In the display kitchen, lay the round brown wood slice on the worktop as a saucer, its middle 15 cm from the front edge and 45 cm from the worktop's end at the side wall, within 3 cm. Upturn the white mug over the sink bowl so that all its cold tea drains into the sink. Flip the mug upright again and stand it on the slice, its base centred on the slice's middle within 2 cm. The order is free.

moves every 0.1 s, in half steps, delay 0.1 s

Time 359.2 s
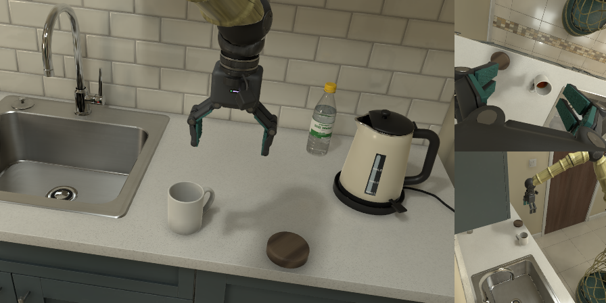C532 R513611434499600499401499511112e463495342

hold
R504506500500498500500
R514516503500494498500
R531534507500486498500
R547554511500476500500
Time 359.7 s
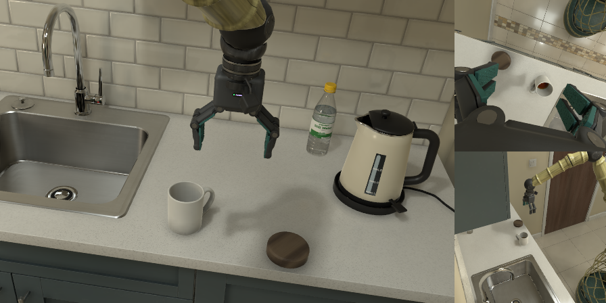C532 R516615435500600499400500506112e467497343

R561572512500468500500
R567580515500466500500
R567582515500464500500
R567582515502464498500
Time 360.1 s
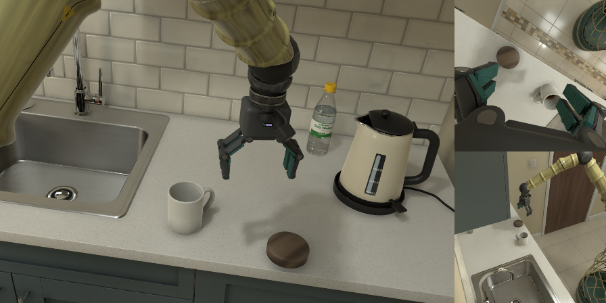C532 R530632438499600498402499480112e483510349

R563584514502466498500
R559588512502466498500
R555592511502466498500
R549596511502468498500
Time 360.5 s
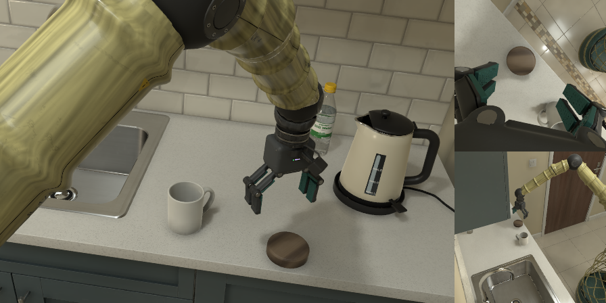C532 R544652441500600499411500455112e498526353

R537590508502472500500
R526580505500476498500
R516558504502484498500
R506538503502490498500
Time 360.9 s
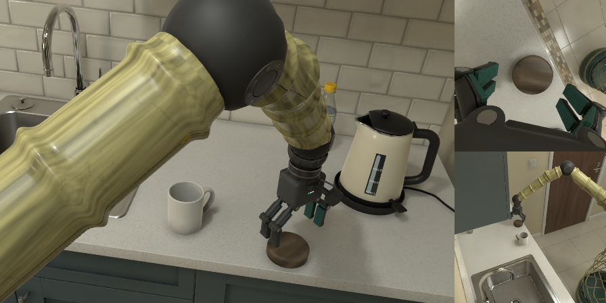C532 R551669443500600499420499440112e506540357

R500518500
hold
hold
R498498500500498500500
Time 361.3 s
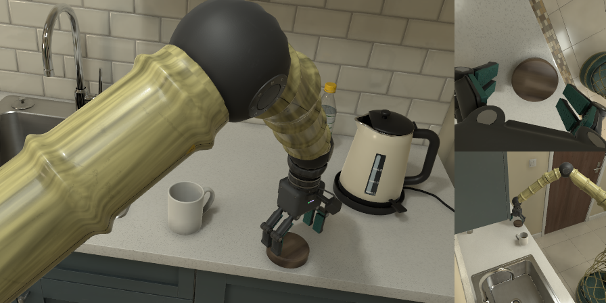C532 R551672443500600500421500438112e506541358

hold
R498500500
R492508497
R487516493
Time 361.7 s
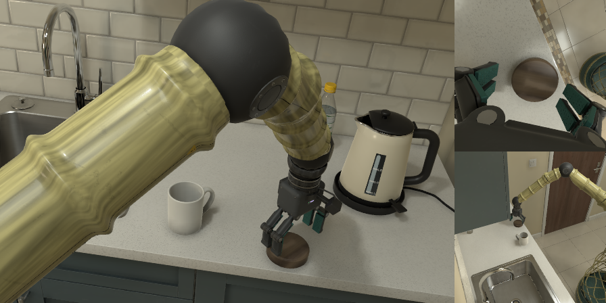C532 R550673442500600500422500437112e506542358

R489528493
R492534495
R496528498
R498516500
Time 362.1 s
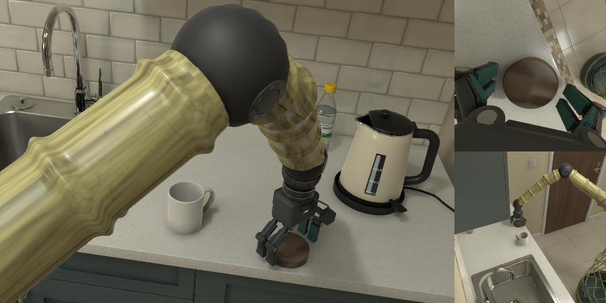C532 R549679441500600500422500437112e507544360

R498504500
hold
R498498500500500500460
R498500500500500500460
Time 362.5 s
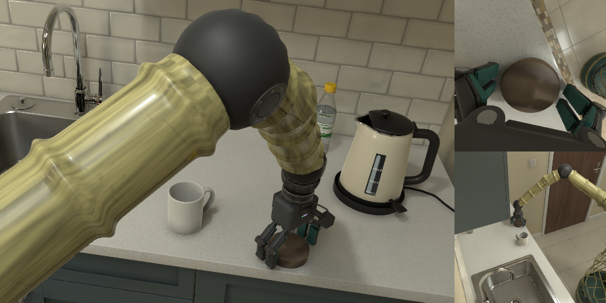C532 R549680441500600500422500437107e507545360

R498500500500500500460
R498498500500500500460
R498496500500500500490
R498488500500500500490
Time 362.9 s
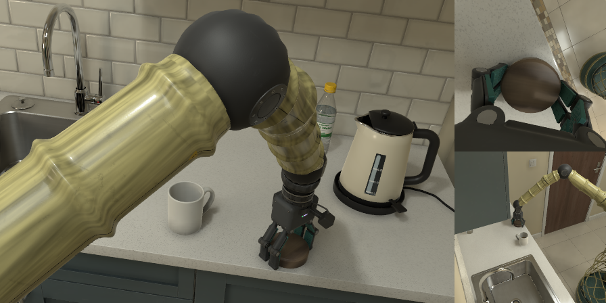C532 R549680441500600499422500437090e507545360

R498476500500500500490
R498460500
R498452500
R498462500
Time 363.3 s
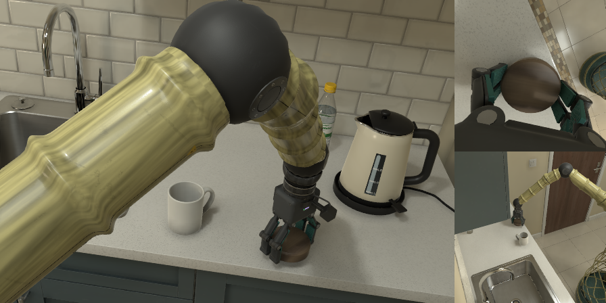C532 R549673441500600500422500437090e506541358

R498476500
R500490500
R500496500
hold
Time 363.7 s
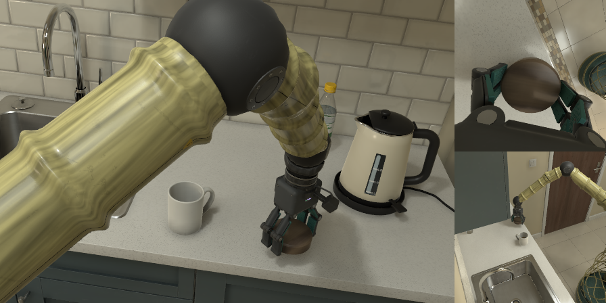C532 R549670442500600499422499437090e506539357

hold
hold
hold
R496496498
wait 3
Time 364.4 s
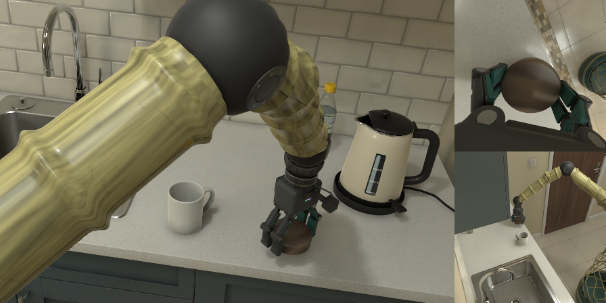C532 R548670441500600499422499437090e505539357

hold
R501492512500498500500
R505484527500492498500
R513480550500484498500
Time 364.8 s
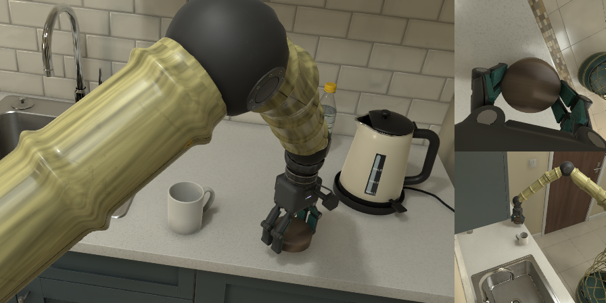C532 R549669444500600499424500435090e505540358

R519480568500478500500
R522492581500474500500
R522510579502476500500
R515534556502482498500
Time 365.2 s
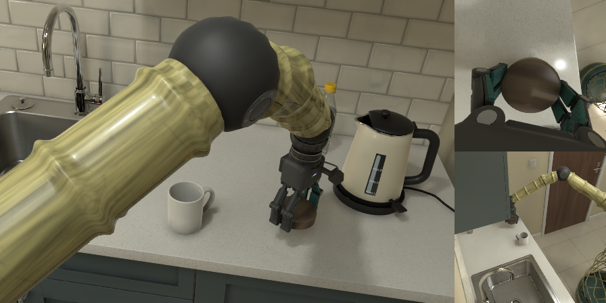C532 R554668461499600499437499423090e505552368

R507550531502490498500
R503548512
R500540504
R498526500
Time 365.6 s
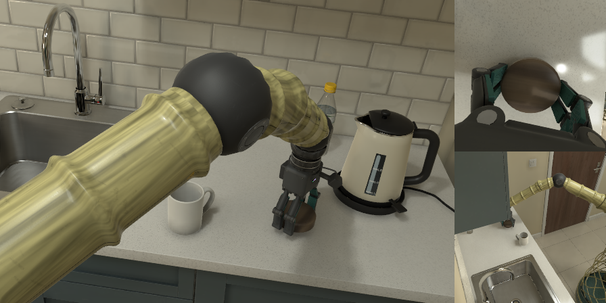C532 R555678465500600499440500420090e506561373

R498516498
R498506500
R498502500
hold
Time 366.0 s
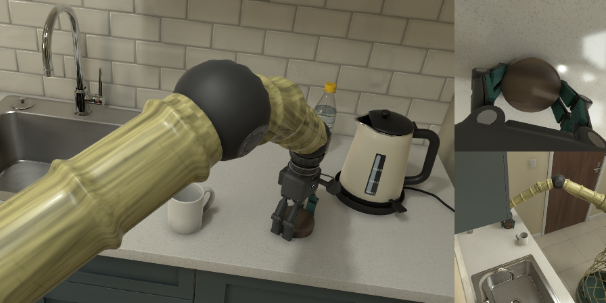C532 R555680465500600500440500420090e506563373

hold
R498500498500498500522
hold
R498498500
hold
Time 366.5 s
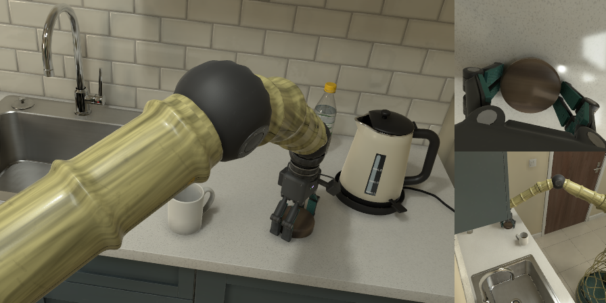C532 R555681465500600500441500419112e506563373

R498496500
R498486500500500498500
R498468500498498496500
R498442500495494493500
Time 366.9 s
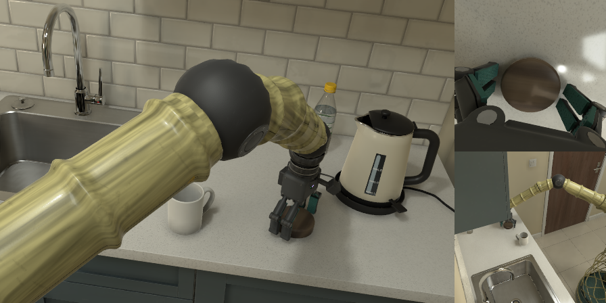C532 R555679465501600499441500419112e505560373

R496418500493492489500
R490404499489492485500
R478402498488490483500
R452424497486486479500e439428510
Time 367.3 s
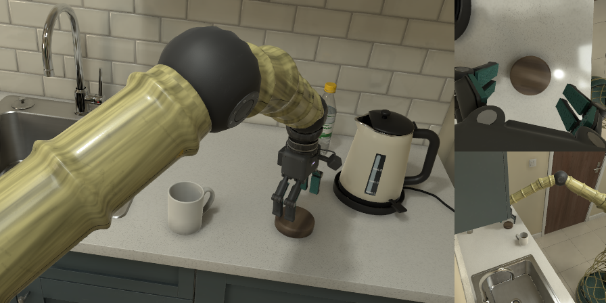C532 R554661465510599494446500416112e498547373

R424450495482482474500e420426520
R406472495483482472500
R398484496485482470500
R394490494485482470500
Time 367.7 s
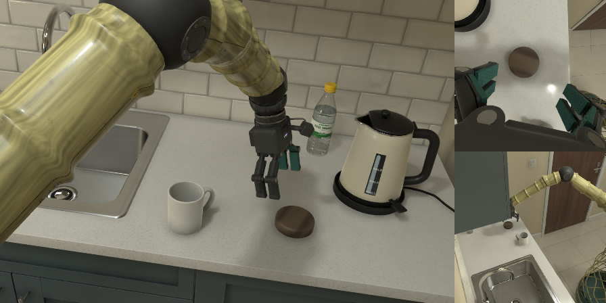C532 R538652464530594487457501410112e477532378

R394490492485482470500
R396490494487482471500
R398490494489482471500
R400496494489484471500
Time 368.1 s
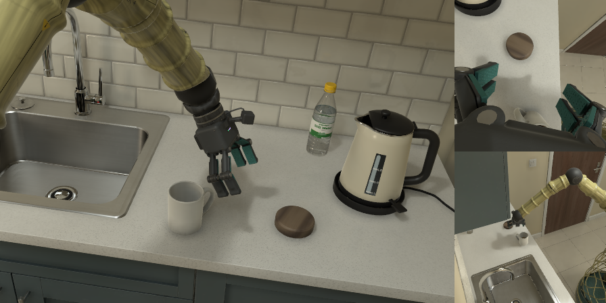C532 R516650461553584484470501404112e447523386

R406502495491484469500e358498534
R414512496491482469500e358512534
R420520494493482469500
R424528495495482469500
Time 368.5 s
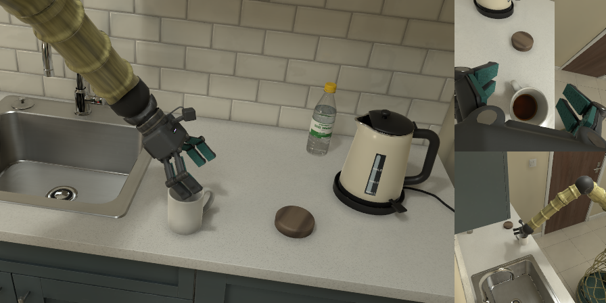C532 R496651460572568488484500401112e415525394

R430534495495484469500e377550528
R436540496497484470500e411552523
R444546497497484470500e433552524
R452544497499484474500e451550523
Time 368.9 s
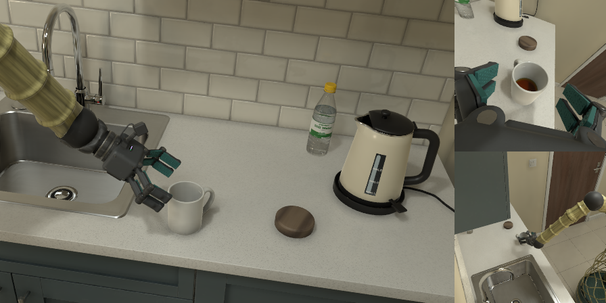C532 R482659458587549497497500400112e393536399

R462538496500486478500e466544519
R472528497500492484500e481534514
R484516498501496490500e493520509
R494508499e499508506
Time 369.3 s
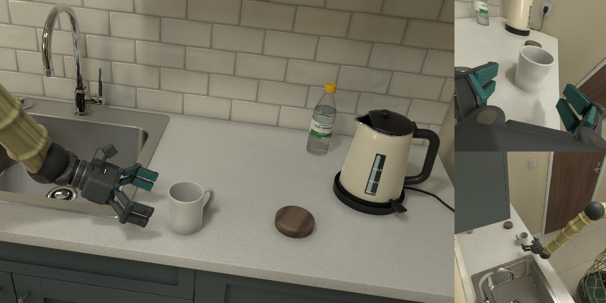C532 R474666458593535505505500400112e388543402

R498502500500498498500e502504502
hold
hold
hold
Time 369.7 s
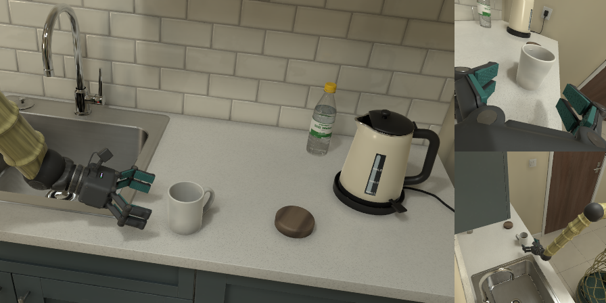C532 R474667458594534506507500400112e388544402

R500500498
hold
R502500498
hold
hold
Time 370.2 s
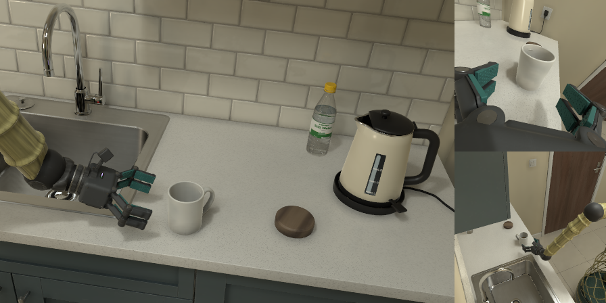C532 R474667458594534506506500400112e388544402

hold
R510502499e516500504
R522504498e537498508
R542510500e573494509
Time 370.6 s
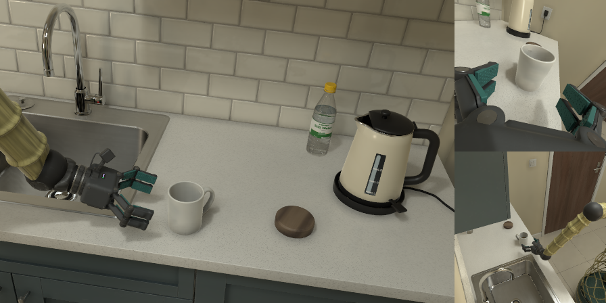C532 R476667458594534506506500400112e392543403

R558512500e599498512
R566512499e581504510
R560510500500500500500e549510509
R546508501e529512507
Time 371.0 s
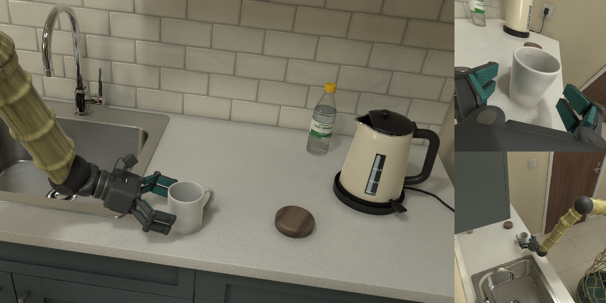C532 R490670458594534506506500400112e409544405

R536504500e522510506
R526504499
R516504500
R506502499
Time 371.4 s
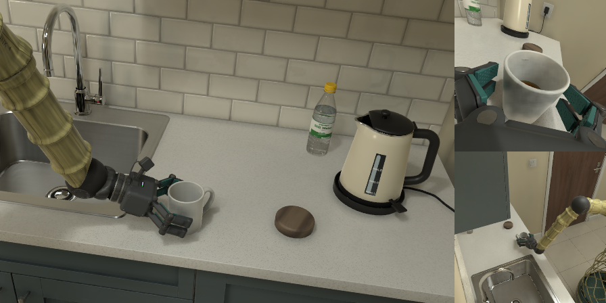C532 R496671458594534506506500400112e412546406

hold
R500498500
R500498500500500500460
R500500500500500500460
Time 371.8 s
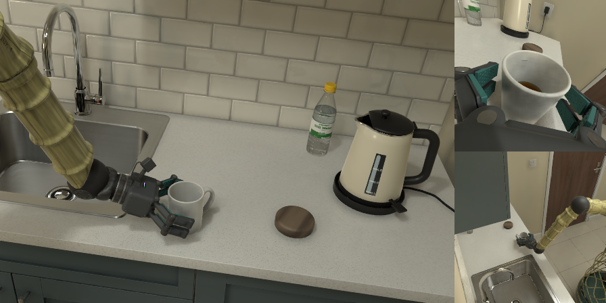C532 R496671458594534506506500400110e412546406

R500500500500500500460
R500498500500500500460
R498500498500500500490
R498500498500500500490
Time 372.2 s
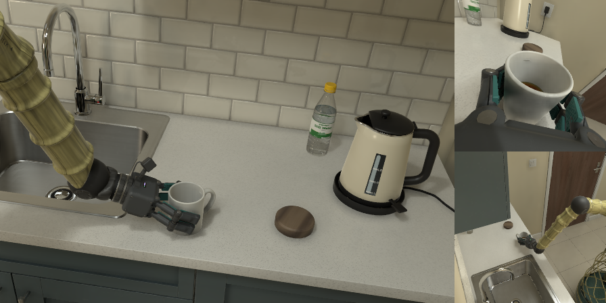C532 R496671458594534506506500400076e412546406

R500498500500500500490
R500488500
R500472500
R498452500
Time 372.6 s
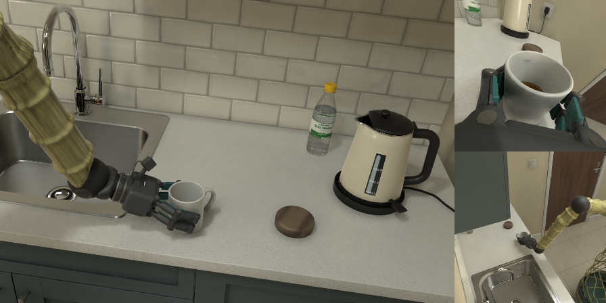C532 R496669458594534506506500400076e412544405

R498440498e500456476
R498450498e504464478
R500468500
R500486502
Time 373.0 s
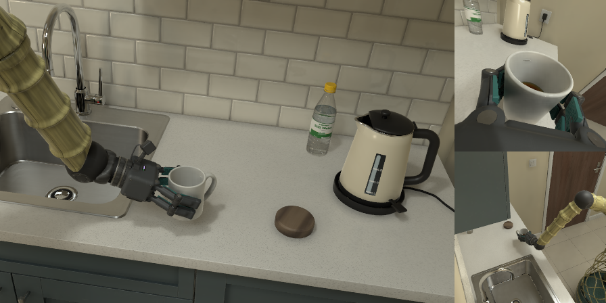C532 R496659458594534506506500400076e412536401

hold
hold
hold
hold
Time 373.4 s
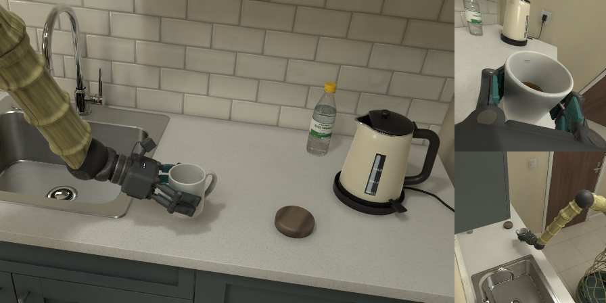C532 R496659458594534506506500400076e412536401

hold
R498496500
hold
R498496500
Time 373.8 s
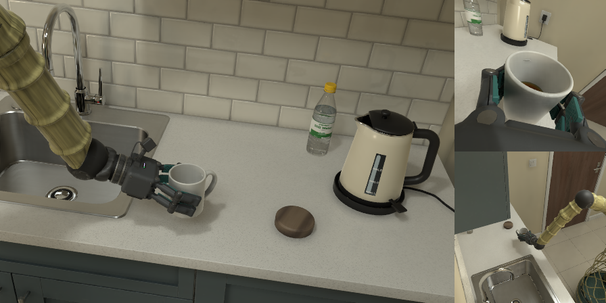C532 R496659458594534506506500400076e412536401

hold
hold
R487496509500498500500
R474494522500496500500
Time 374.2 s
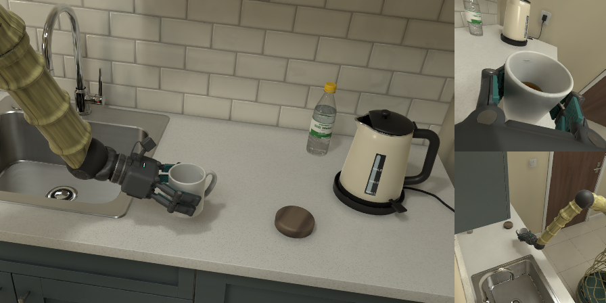C532 R495659459594534506507500400076e411536401

R456492540500494500500
R440492554500490500500e474504501
R427490563500486500500e468506503
R423488569500484500500e464506502
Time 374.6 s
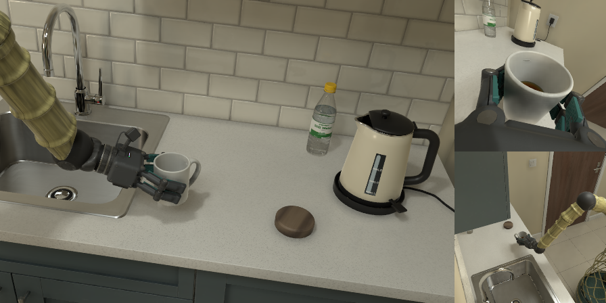C532 R483657470593534513514499401076e405537401

R421488571500486500500e490506503
R421488573502486498500e508506503
R425488571504486498500e493510505
R422488573508486499500e477516508
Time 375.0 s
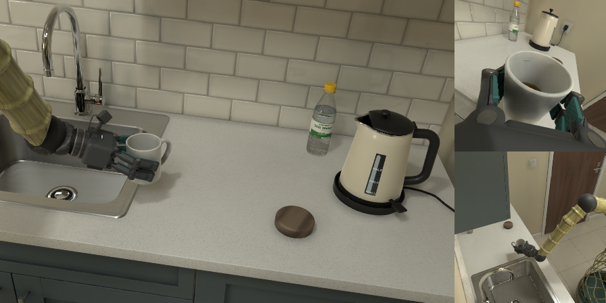C532 R466655486591534523524500403076e403539402

R419488570518490498500e493524513
R423490567526496497500e492534517
R438492562533500495500e498538520
R445494553537500496500e494540520
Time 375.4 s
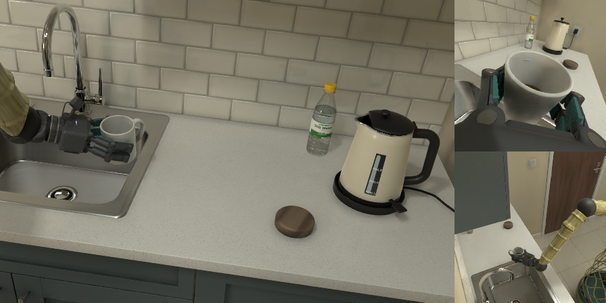C532 R449653501591527531528517405076e401546406

R452494543539500496500e488540517
R454494538537502496500e498542518
R460494536536502498500e496540518
R466496535536500498500e484538515
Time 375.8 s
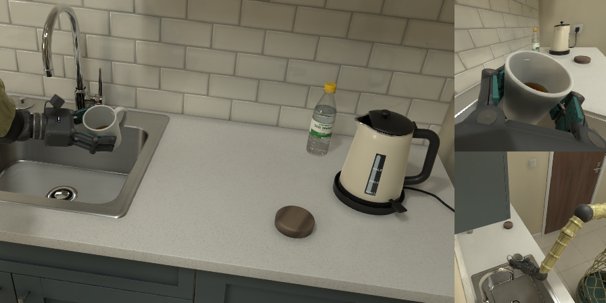C532 R439653510592515536527542413076e400555410

R463496532536500498500e496542516
R461494532538500498500e500544516
R465496533536498498500e488546515
R467496531536498500500e495544514
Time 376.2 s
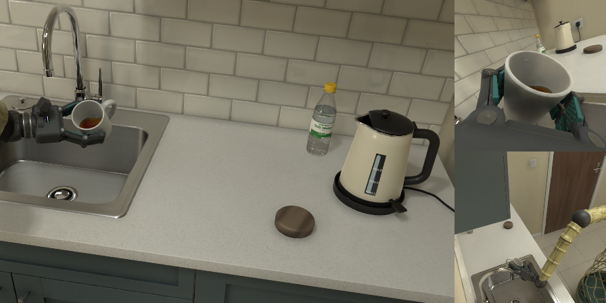C532 R431652517592504539527564428076e398564413

R478496518542498506500e517528510
R493496505545498514500e523510506
R504496498548498519500
R502498496552500523500
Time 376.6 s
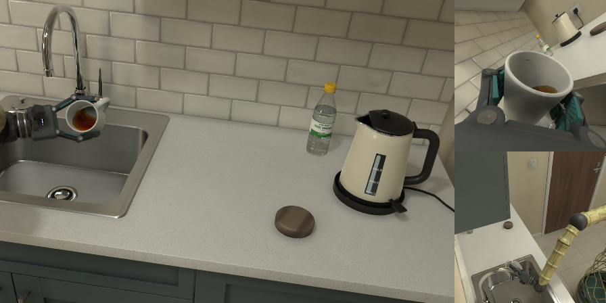C532 R428652520592500540520587455076e401568415

R498498498558500524500
R498498500562500526500e516502502
R502498500566500529500
R504498498571500531500e522502502
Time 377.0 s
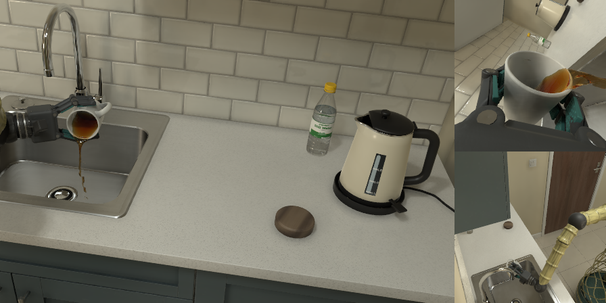C532 R428652520592500540500600499076e404569415

R500498498579500532500
R498498498585500535500e522508504
R498498500591500537500
R502498500593500539500
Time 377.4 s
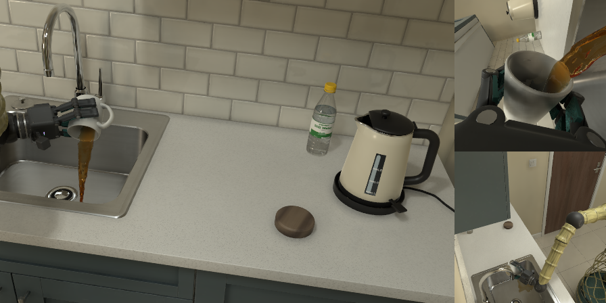C532 R428652520592500540475577559076e409570416

R502496500589500539500
R500496498583500536500
R498498498571500529500
R500500498556500522500
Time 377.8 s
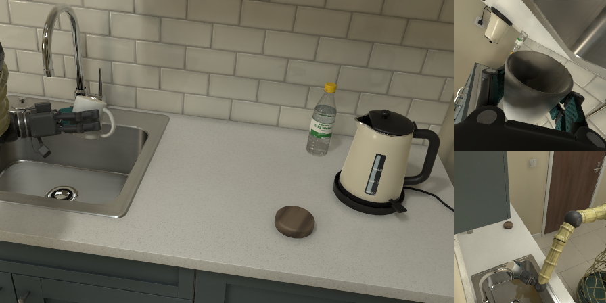C532 R428652520592500540461519590076e412571416

R500498500531500513500
R500498500510500505500
hold
hold
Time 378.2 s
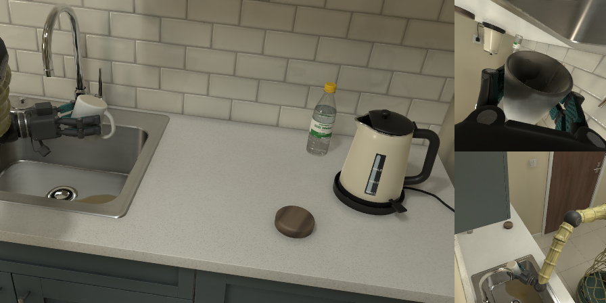C532 R428652520592500540460504592076e413571416

hold
R498498498481500490500
R498498498460500482500e490498499
R498498500438500474500
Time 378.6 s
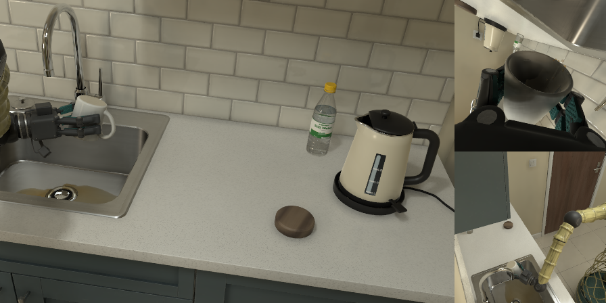C532 R428652520592500540461521590076e411571416

R502496500421500466500e484494498
R500496500409500463500
R498498498405500461500
R496496500407500461500e476494498
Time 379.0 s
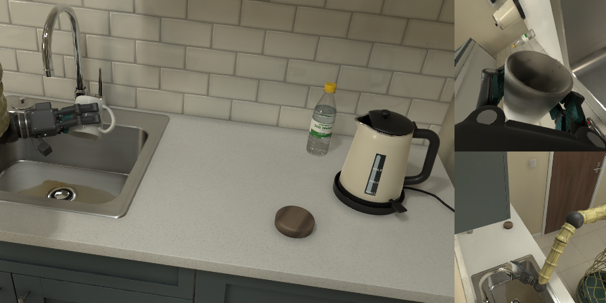C532 R428652520592500540476580555076e406569415

R498498500409500461500
R500500500409500463500e480496498
R500498498409500461500
R498496498413500463500e482496498
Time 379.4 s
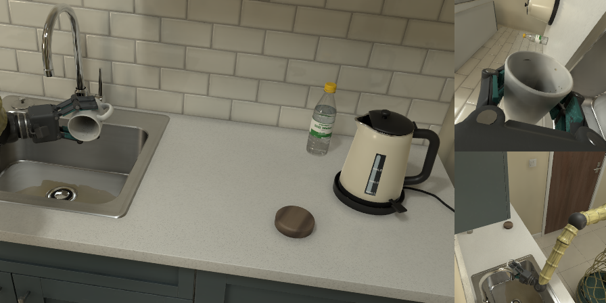C532 R428652520592500540505599489076e401568414

R498498498419500466500
R523498490436502478500e506486497
R551498477455504490500e533474495
R569496471462506496500e545466492
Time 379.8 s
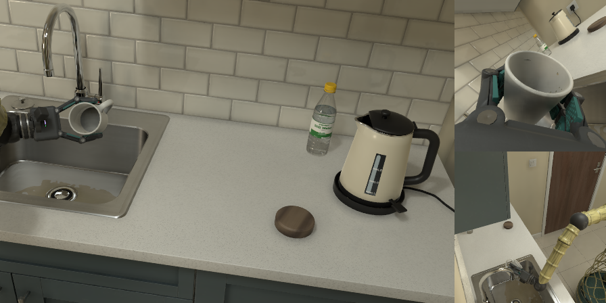C532 R433652518592503538521580443076e403565414

R571498469464506500500e545464490
R569498469464506500500e547464489
R567498468464504500500e549468489
R569498469464502500500e550468487
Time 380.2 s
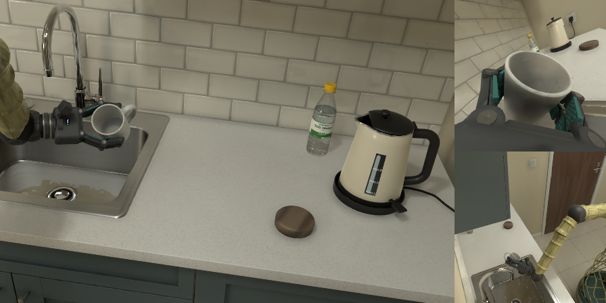C532 R448652511594512533519560422076e413557412

R571498469464502502500e548468487
R572498467462502502500e552472487
R572496467464502502500e554474485
R578500463464500502500e556474483
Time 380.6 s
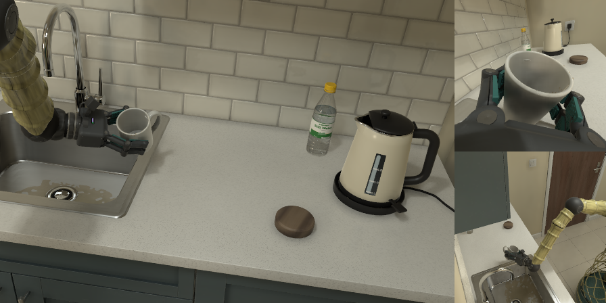C532 R465652504594522527518536408076e425551408

R586498462464498502500e560472480
R592498459465498505500e564474478
R597498457469500505500e567476474
R599496455476500504500e565478474
